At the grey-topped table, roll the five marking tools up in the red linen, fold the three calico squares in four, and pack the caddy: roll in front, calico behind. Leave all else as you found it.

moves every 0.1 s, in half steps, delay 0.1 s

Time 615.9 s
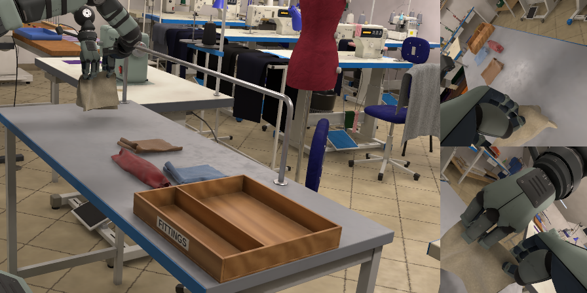C517 R414598740488598517442479579001t514536602i518549604m503550604r489546602e416521655 L398596730486597518442477578000t514465603i518452605m504451605r489456602e336500745

R498514500511500507500 L498512498509500507500
R500518498513500509500 L500516496511500507500
R503522494513500509500 L503522492513500507500e530512481
R507524489511500507500 L505524486511500507500
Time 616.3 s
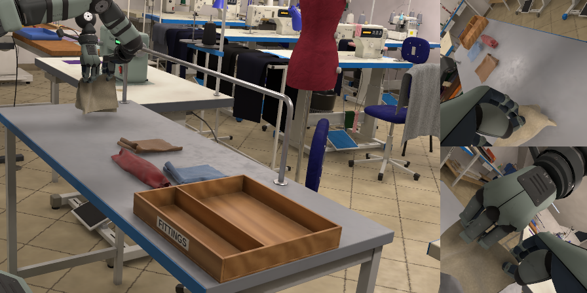C517 R414602740482595525444469577001t514536602i518549604m503550604r489546602e420528653 L399600730481595526444468576000t514465603i518452605m504451605r489456602e341501741

R510520483510500505500 L508522481507500507500
R512516477506500505500 L512516477506500505500
R514514475 L514512475
R517510473502500500500 L515510473502500500500
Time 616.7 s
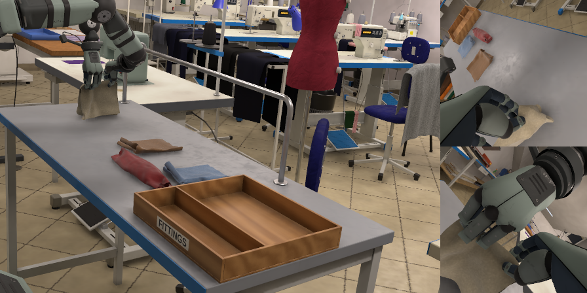C517 R417606736479593529445464575001t514536602i518549604m503550604r489546602e422532650 L401604726478593530445462575000t514465603i518453605m504451605r489456602e347503737

R517508473 L515508473
R516506475 L515506473
R517506473 L515506473
R517506473 L514506475
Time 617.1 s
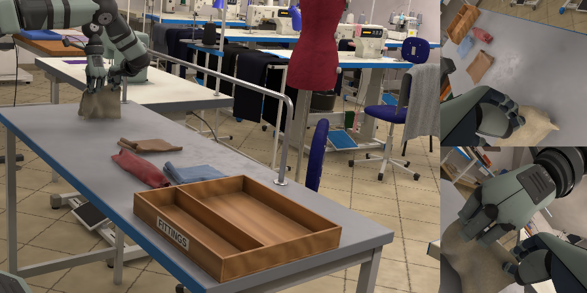C517 R421608731479593530445463575001t514536602i518549604m503550604r489546602e424533647 L405606720478593531445462574001t514465603i518453605m504451605r489456603e351506734

R517506473 L514508475
R514508475 L514508475
R514510477 L514510475
R514512477 L514512477
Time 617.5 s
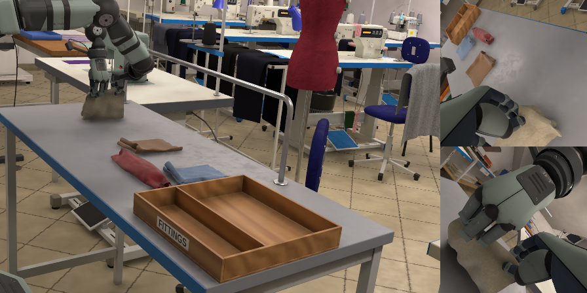C517 R425610725479593530445463575001t514536602i518549605m503550604r489546602e426534643 L409608715478593531445462574001t514465603i518453605m504451605r489456603e354508730

R514516477498500498500 L512516477
R512516479 L512518479498500498500
R512518481 L510518479
R512520481498500500500 L510520481498500498500
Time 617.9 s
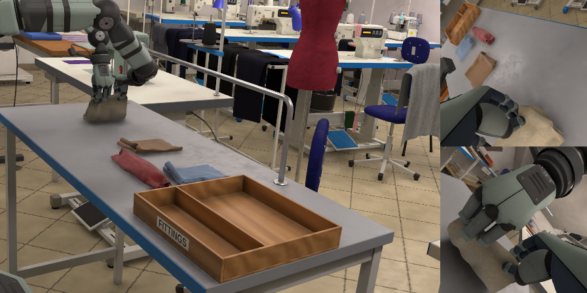C517 R428614721479593529445464575001t514536602i518549605m503550604r489546602e427536641 L412612710478593530445463575001t514465603i518453605m504451605r489456603e357512728

R510520481 L510520481
R512520481498500498500 L510522481498500498500
R512520481i499495499 L510520483
R510520481 L510520481
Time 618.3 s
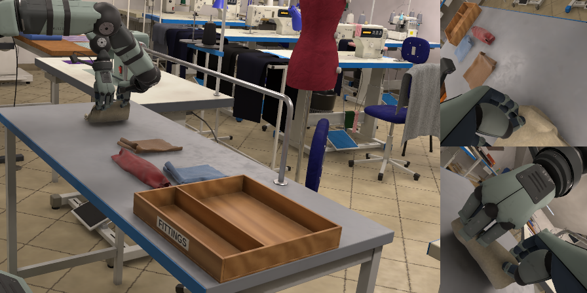C517 R431619716480594528445465576001t514536602i518549605m503550604r489546602e428540640 L415616706479593529445464575001t514465603i518453605m504451605r489456603e360517725

R510520483498500498500m500499500 L510520481498500500500
R510522483 L508522481496500498500
R510520483496500498500 L510520483
R510520485494500497500m500499500 L508520485496500496500
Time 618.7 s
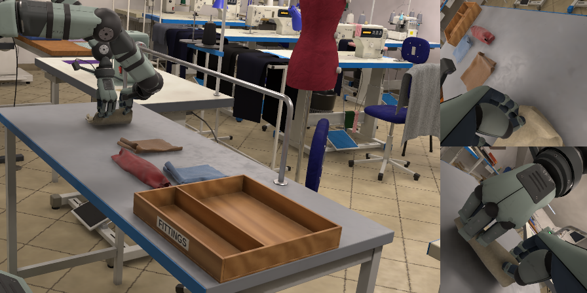C517 R434623712481594527444467576001t514536602i517549605m503549604r489546602e428543638 L419621702480594528444466576001t514465603i518453605m504451605r489456603e363522723

R508518485494500495500r500499500 L508520485494500495500
R507516489496500496500 L505516488494500495500
R505512490496500496500i500495498 L503514490496500496500
R503510492496500498500 L503512492496500498500
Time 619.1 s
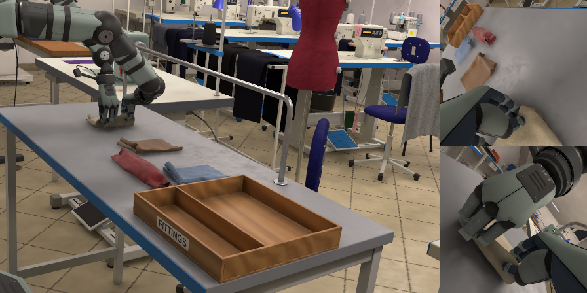C517 R437628710483596523443471577001t514536602i517549605m503549604r489546602e428545638 L421625699483595525443470577001t514465603i518453605m504451605r489455603e364526723

R501506494496500498500 L501508492496500498500
R500506496 L501504494
hold
L496500500
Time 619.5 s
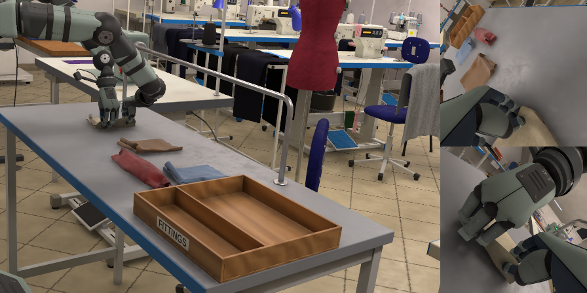C517 R437629709484596522443473578001t514536602i517549605m503549604r489546602e428545639 L421627698484596523443472577001t514465603i518453605m504451605r489455603e365528723

hold
hold
R498498500498500498500 L498498500498500498500
R498496498496500498500 L498498498496500498500
R498496498494500495500t499503499i500496499r500501500 L498496498492500495500t500497499i499503499m500502499r500499500
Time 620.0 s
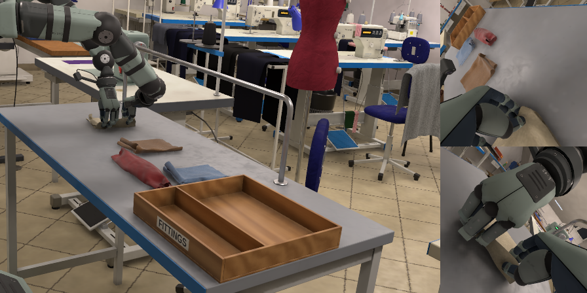C517 R437629708485597521443475578001t514536602i518549605m503549604r489546602e428544639 L422627698485596522443473578001t514465603i518453605m504451605r489455603e364528724

R498496498493500493500t499496501i500501500m500501501r500504500 L498496498490500495500t499502501i499500500m500500499r500496500
R498494498491500493500t498490502i500504501m500504501r500507500 L498496496491500493500t499509501i500495500m500496500r500492499
R498494496489502493500t498491502i500503501m500502501r500505500 L500494496491500493500t499507501i500497500m500499500r500495499
R498492496489502493500t499490501i500506500m500505500r500506500 L502492496489500493500t499509501i500493501m500496501r500494500
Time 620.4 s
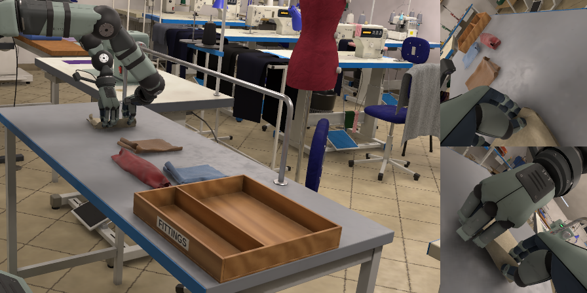C517 R438628707490598514442483580010t513529604i518551606m503552605r489551602e427539641 L422626697489598515442481579009t513471604i518450605m503448605r489449602e363528727

R501488494489500491500t500497501i500501500m500501500r500502500 L502488496487500491500t500503500i500498500m500499500r500498500
R501484494487500491500t500496500i500504500m500504500r500504500 L501484494487500491500t500505500i500495500m500496500r500495500
R498480496487500491500t500499500i500501500m500501500r500501500 L500478496489498491500t500501500i500499500m500499500r500499500
R498478496491500493500t500496500i500505500m500504500r500504500 L500476498491500493500t500504500i500496500m500496500r500496500e486498525
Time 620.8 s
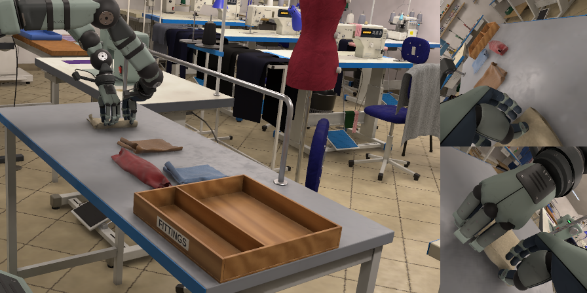C517 R439626706496600505442494581019t513524605i518555606m503555605r489555602e425532644 L423623696495600506441492580018t512476604i518445605m503446605r489445602e361528732

R496474498494500495500t500499500i500501500m500501500r500501500 L498474500493500493500t500502500i500499500m500498500r500498500
R498474500494500495500t500496500i500504500m500504500r500504500e496480500 L496476500494500495500t500505500i500495500m500495500r500495500
R496476502494500495500t500499500i500501500m500501500r500501500 L498476500496500496500t500501500i500499500m500499500r500498500
R496480500496500498500t500496500i500504500m500504500r500504500 L498482502496500498500t500504500i500496500m500496500r500496500
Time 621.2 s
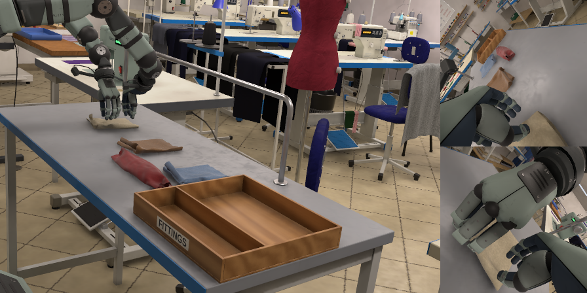C517 R439621706500600501441499581025t512521605i518558605m503558605r489558602e424526644 L423618695499600502441498581025t512479604i518442605m503442605r489442602e359526736

R496486500496500498500 L498486502496500498500
R496492502
hold
R498498500
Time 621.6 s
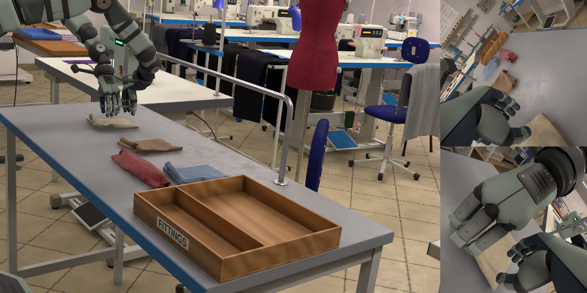C517 R439619706501600499442501581030t512518605i518561606m503561605r489561602e423524645 L423617695500600500441500581030t512482604i518440605m503439605r489439602e358526737

hold
L496498500
hold
R496498500
R494498501
L498498500
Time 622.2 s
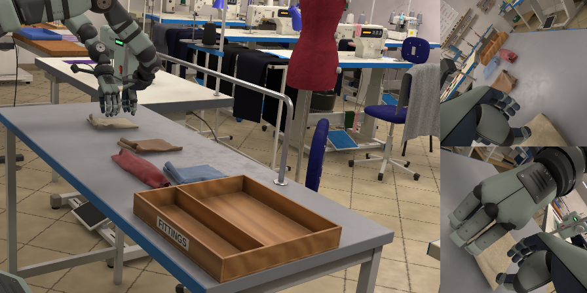C517 R439619706501600499442501581030t512518605i518561606m503561605r489561602e423524645 L423617695500600500441500581030t512482604i518440605m503439605r489439602e358525737

hold
hold
R500502498500502500500 L498502500500502500500
R500508496500506500500 L498508502500506500500
R503514492500512500500 L498514504500512500500
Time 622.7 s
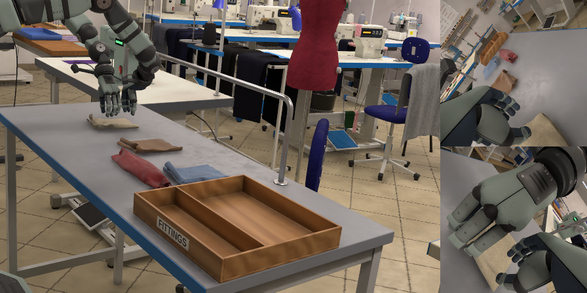C517 R439619706501600499442501582030t512518605i518561606m503561605r489561602e423525645 L423617695500600500442500581030t512482604i518440605m503439605r489439602e358526736

R503518490500514500500 L500518504500516500500
R505520492502512500500 L500522502500514500500
R503522494502508500500 L498522500500508500500
R500522496500504500500 L498522500500504500500
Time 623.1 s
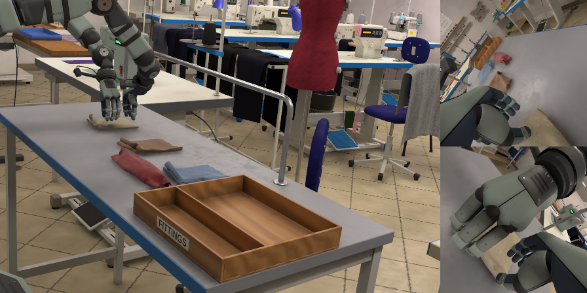C517 R440624704500600500450500587030t512518605i518561606m503561605r489561602e424527644 L424622696499600500450500587030t512482604i518440605m503439605r489439602e360531735

R498522498 L498522500
R496520500 L496520500
R496514502500500500500 L496516502
R496510500 L498510502
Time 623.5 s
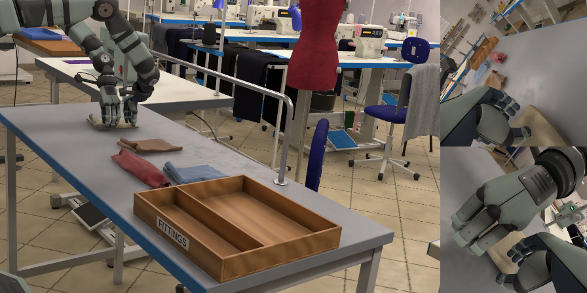C517 R441628704500600500451500587030t512518605i518561606m503561605r489561602e425531644 L424626696499600500451500587030t512482604i518440605m503439605r489439602e361534735

R498506500 L496506500
R498502500 L496502500
hold
hold
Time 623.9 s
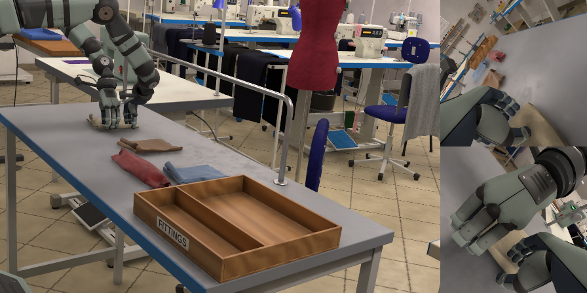C517 R441630704500600500451500587030t512518605i518561606m503561605r489561602e425531645 L424628696499600500451500587030t512482604i518440605m503439605r489439602e361535735

hold
hold
hold
L496500502
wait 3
R498500500
R498502500 L498500500
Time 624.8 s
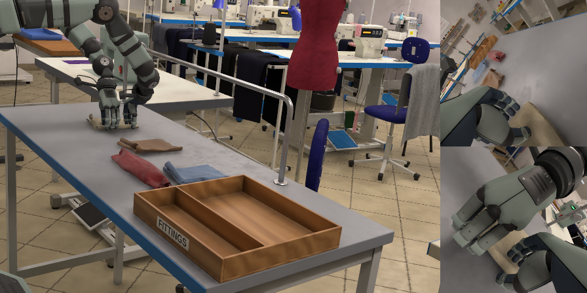C517 R441630704500600500451500587030t512518605i518561606m503561605r489561602e425532645 L424628696499600500451500587030t512482604i518440605m503439605r489439602e361535735

R496504500 L498504500
R496504500 L496506500
R498504500 L496504500
L498504500
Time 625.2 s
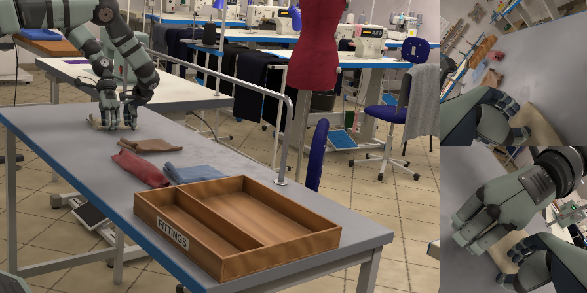C517 R441631704500600500451500587030t512518605i518560605m503560605r489561602e425533645 L423629696499600500451500587030t512482604i518440605m503439605r489439602e361536734

L498504502
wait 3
Rt500501500i500499500m500500501r500499500 Lt500499500r500502500
R498502500 Lt501495500i500502500m500502500r500506500
Rr500498500 L498504502t500498500r500502500
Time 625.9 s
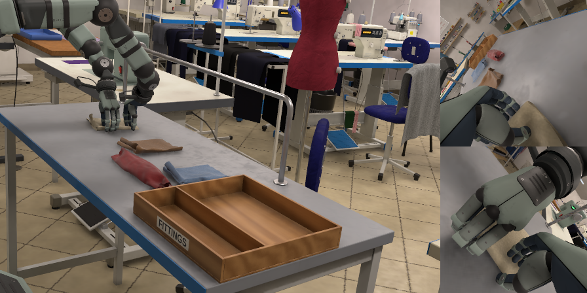C517 R441631704500600500451500587029t512519605i518560605m503560605r489561602e425533645 L424629697499600500451499587029t512481604i518440605m503439605r489440602e361536734

R496504500t501506499i500497500m500499500r500495500 Lt500497500m500501500r500503500
Rt500501500i500499500r500499500 L496504500t500501500m500501500r500498500
R498502498 Lt500498500i500501500r500501500
Rt500499500i500499500r500499500 Lt500494499i500503499m500502499r500503500
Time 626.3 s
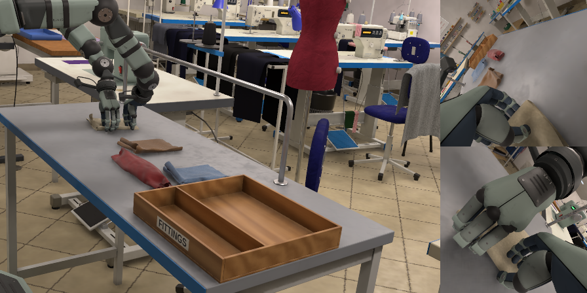C517 R440631704500600500451500587024t513522604i518558605m503558605r489558602e425533645 L423629697500600500451499587026t513480604i518441605m503441605r489442602e361536734

R498504498t500505499i500497499m500499500r500495500 Lt500499500i500501500m500502500r501500500
R498502500t500501500i500499500m500501500r500499500 Lt500497500i500501500r500503500
Rt500504499i500498499m500499500r500497500 L496502500t501494499i500503500m500502500r500503500
R498502498t500507498i500496499m500498500r500498500 Lt501490498i500506499m500503499
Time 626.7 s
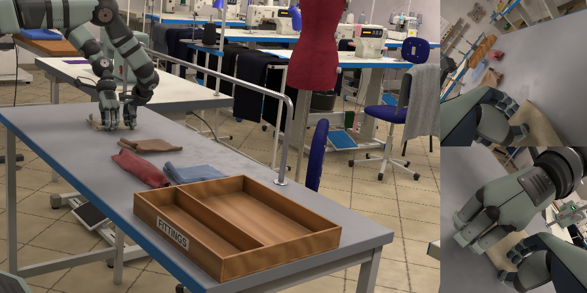C517 R440631705500600500451500587022t513523604i518557605m503558604r489556603e425533645 L423629697499600500451499587022t513477604i518443605m503443605r489444602e361536734

R498504498t501510498i500494499 L498504500m500503499r500503500
Rt500498501i500500501m500499501r500502500 Lt500493498i500504499m500503499r500502500
R498502498t500498501m500501501r501500500 L496502500t500497500r500503500
Rt500501500i500499500m500499500r500498500 Lt500501500i500501500m500501500
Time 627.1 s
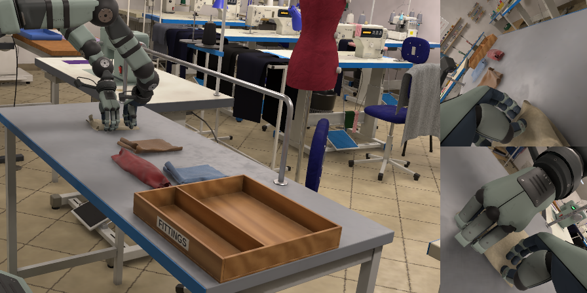C517 R440631705500600500451500587014t513528603i518554605m503555604r489555603e425533645 L423630697499600500451499587009t513469602i518448604m503446604r489448602e361537735

Rt500505499r500496500 L498502502t500503501i500500501
Rt500503499m500499500 L498504502i500499501r500502500
Rt500500501 Lt500504502m500500501
Rt500498501i500501501r500499500 Lt499505502
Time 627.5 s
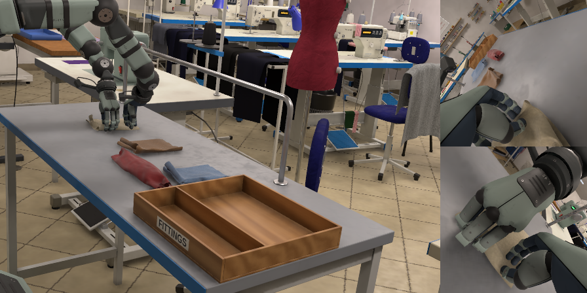C517 R440631705500600500451500587012t513529604i518553605m503554604r489551603e425533645 L424630697500600500451500587010t513469603i518448605m503446605r489451602e361537735

Rt500497501
Rm500500501 Li500499500
R498504500t500497500i500501500r500502500 Lt499505501i500499500r500498500
Rr500503500 Lr500496500
Ri500501500 Lr500495500
R498502500t500498501r500501500 L496504504r500499500
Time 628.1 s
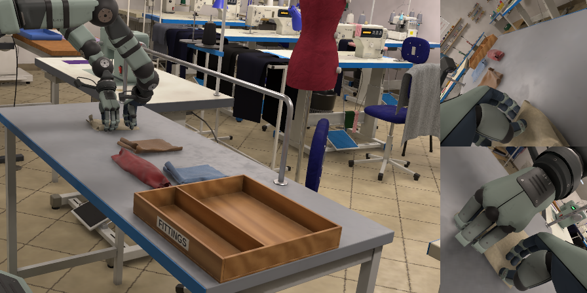C517 R440631705500600500451500587015t513526604i518553605m503554605r489553603e425533645 L424630697500600500451500587011t513471603i518446605m503446605r489448602e361537735

Rt500503500i500499500r500497500 Lt500499501i500502500m500501500r500504500
Rt501508498i500497499m500499500 Lt500495499i500504499m500503499
R498504500t501511497i500495499m500498500r500496500 Lt500493499i500505499
Rt501509497 L496506502t500494498i500505498m500503499r500502500
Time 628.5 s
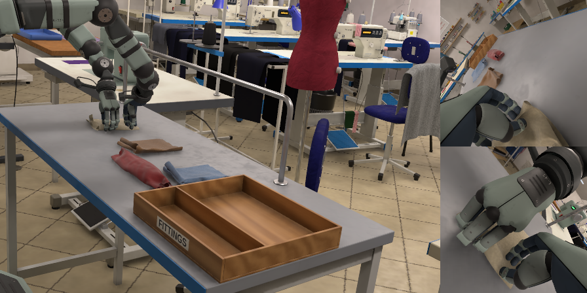C517 R440631705500600500451500587008t514532603i518551604m503552604r489550603e425533645 L423630697500600500451500587007t513468603i518449605m503448605r489451602e361537735

R498502500m500499500 L496504502
Rm500499500 Lt501496499i499505499m500503500r500502500
Rt500502500i500498500r500499500
R498502500
Ri500497499m500499500 L496504504t501496499m500502499r500502499
R498504500t500502499r500498500 Lt501495499i500505499m500503499
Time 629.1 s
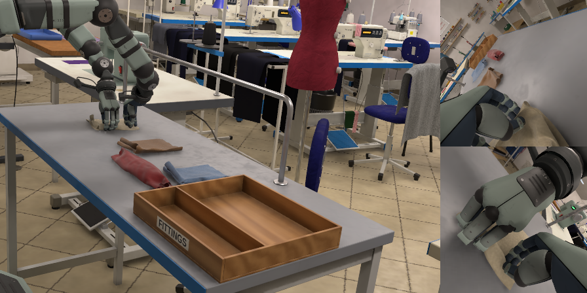C517 R440631705500600500451500587000t514536602i518549604m503550604r489548603e425533645 L423630697500600500451500587003t513466602i517450605m503450605r489452603e361537735

Rt500503499m500499500
R498502500
L496504504t501495498i500506498m500503499r501502500
R498504500
R496504502
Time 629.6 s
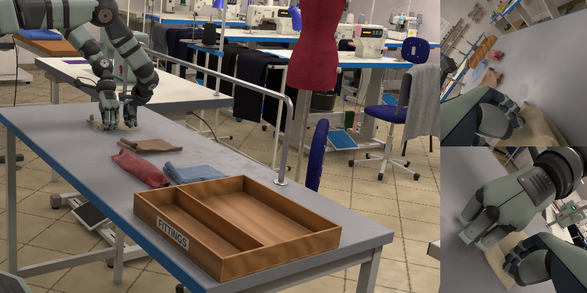C517 R440631705500600500451500587000t514537602i518548604m504549604r489546603e425533646 L423630698500600500451500587002t513465603i517450605m503451605r489454602e361537735

Lr500502500
R498502500
R498502500
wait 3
R496498502 L494500503
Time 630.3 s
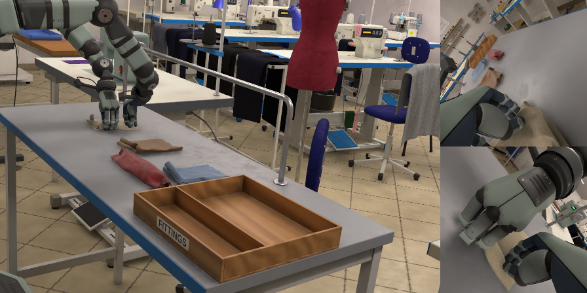C517 R440631705500600500451500587000t514537602i518548604m504549603r489546603e425533646 L423630698500600500451500587002t513466603i517451605m503451605r489455603e361537735

R496492502 L494494503
R494484503i500497500 L494484503
R493476505 L492474503
R489470507m500499501 L489466507
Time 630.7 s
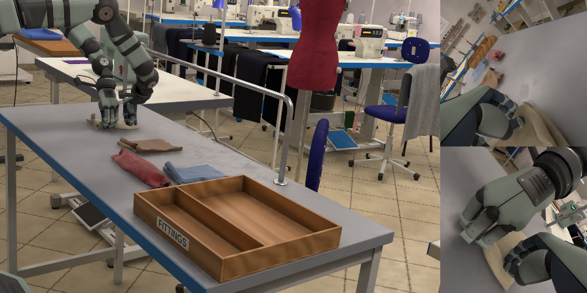C517 R439629706500600500451500587000t514538601i518547604m503549604r489546603e424531646 L422627699499600500451499587000t513465602i517452604m503452604r490455603e360534736

R487466509m500499500r500499500 L489464509
R487472509500498500500t499494503i500501501m500500501r500496500 L491470509502498500500
R491484505t499496503i500498501m500497501r500494500
R496496502r500497500 L496496502
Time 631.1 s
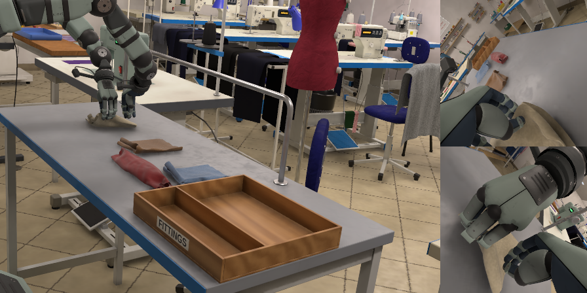C517 R438623708500600500450500587001t513534603i518547605m503548605r489543603e423526646 L421621700499600501451499587000t513465602i517452604m503452604r490455603e358528737

Rt500502501i500496500m500496500
Rt500504500i500496500m500495500
Rt500502499i500499499m500499499
R496498498m500501500r500501500
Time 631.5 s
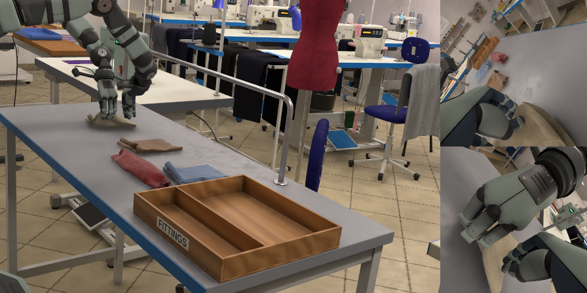C517 R438624708500600500450500587000t512535605i518544606m503543605r489542603e423526646 L421621700499600501450499587000t513465602i517452604m503452604r490455603e358528738

R498498496500502500500i499500500m500501500
R501498494500506500500t500497500i500503500m500503500r500505500
R501498492502506500500m500502500
R501498490502506500500t500494501i500505500m500505500r500507500
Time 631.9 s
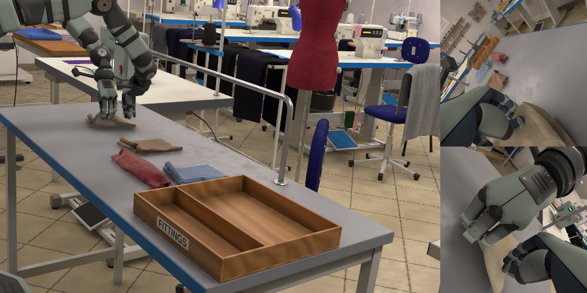C517 R438623707500600500453500588000t512533604i518546605m503546605r489546603e424526645 L421621700499600501450499587000t513465602i517452604m503452604r490455603e358528738

R501500490502508500500t500496501i500503501m500502501r500503500
R501500490500508500500t500495500i500504500m500504500r500504500
R501500488500506500500t500498500i500501500m500501500r500501500
R501500490502506500500t500497500i500503500m500504500r500504500
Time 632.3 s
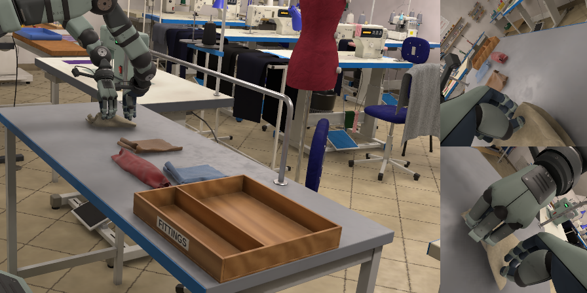C517 R439624705499600501458499591009t512528604i518550605m503550605r489550603e424525643 L421621700499600501450499587000t513465602i517452604m503452604r490455603e358528738

R501502490502508500500t500499500i500501500m500501500r500501500
R501506490502508500500t500496500i500504500m500504500r500504500
R499510488502506500500t500499500i500502500m500501500r500501500
R497516490502504500500t501497500i500504500m500504500r500503500
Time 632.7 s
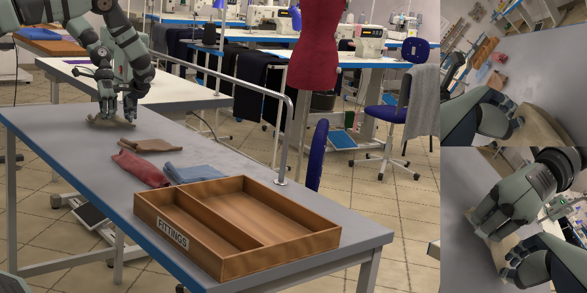C517 R440625702499600502463497593015t512526604i518553605m503553605r489553603e425525641 L421621700499600501450499587000t513465602i517452604m503452604r490455603e358528738

R499518494502504500500t501494500i500506500m500506500r500506500
R498518496t500491500i500509500m500509500r500509500
R496516498t500491500i500508500m500508500r500509500
R496512500
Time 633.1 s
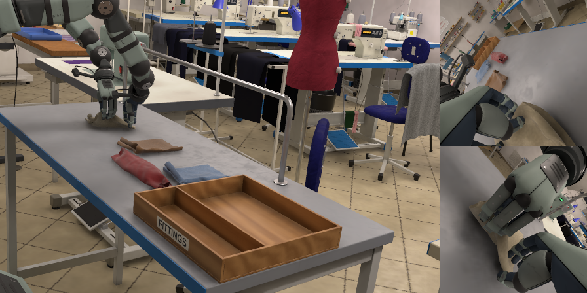C517 R440629701499600503464496593030t512518604i518561605m503561605r489561603e426528641 L421621700499600501450499587000t513465602i517452604m503452604r490455603e358528738

R496508502
hold
R498500500
hold
hold
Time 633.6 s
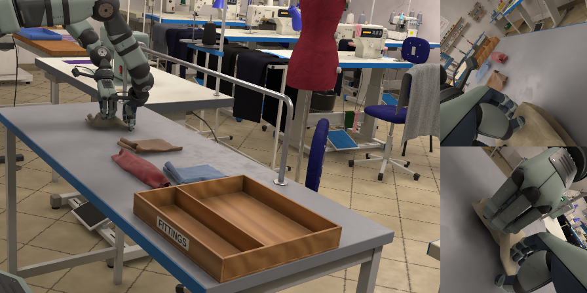C517 R440631701499600503464496593035t513516604i518563605m503563605r489563603e426529641 L421621700499600501451499587000t513465602i517452604m503452604r490455603e358528738

Rt500501500i500499500r500498500
Rm500499500
R496500502
Rt500501500m500499500r500497500
R496500502t500506500i500497500m500499500r500495500
Rt500502500i500498500m500498500r500499500
R498500502t500503500i500498500m500499500r500498500
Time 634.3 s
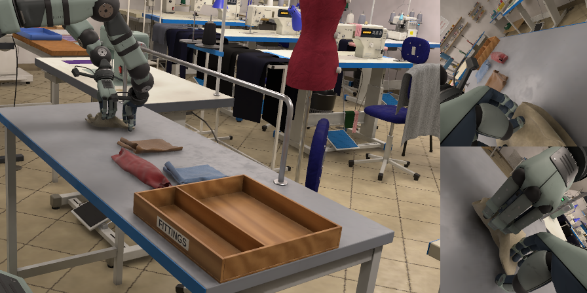C517 R439631702499600503464496593030t513519604i518561605m503562605r489559603e426529641 L421621700499600501451499587000t513465602i517452604m503452604r490455603e358528738

Rt500499500r500498500
R496502500t500501500r500499500
R496500502t500505499i500497500m500499500r500497500
R496500502t500502500i500498500m500498500r500500499
